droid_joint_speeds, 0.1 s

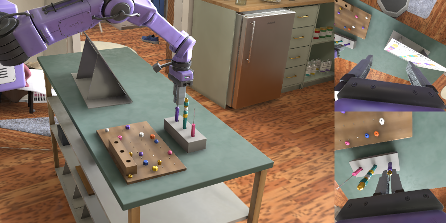R joints 116 18 17 65 -11 -64 39, 650 -298 127, -1 0 -100, 23 97 0, 12. L joints 148 -1 36 72 9 -95 63, 562 43 402, 0 0 -100, 0 100 0, 94. Torso joints 802. Base. Camera -214 -1242 721, 58 68 -45, 77 -64 4

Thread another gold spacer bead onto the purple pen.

[-0.06, 0.05, 0.08, -0.02, -0.12, 0.01, 0.05, 0.91, 0.00, 0.00, 0.00, 0.00, 0.00, 0.00, 0.00, 0.00, 0.001, 0.000, 0.000, 0.00]
